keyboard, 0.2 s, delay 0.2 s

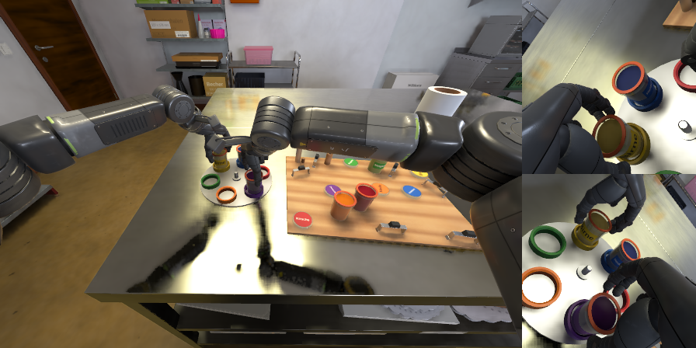R -22 334 395, 3 100 3, -34 -1 94, 60, tips 15 9 124, 24 84 125, 6 85 125, -10 41 63, -22 40 55. L -140 346 512, -2 100 2, -50 1 -87, 60, tips 15 -9 124, 24 -84 125, 6 -85 125, -10 -40 62, -21 -39 57. Base. Head 0 30. Camera 416, 0 65 76, 100 0 0

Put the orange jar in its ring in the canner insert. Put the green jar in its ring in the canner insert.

R> d39 r17 w10 e5 little 1 0 2 L> r2 ring 0 0 1
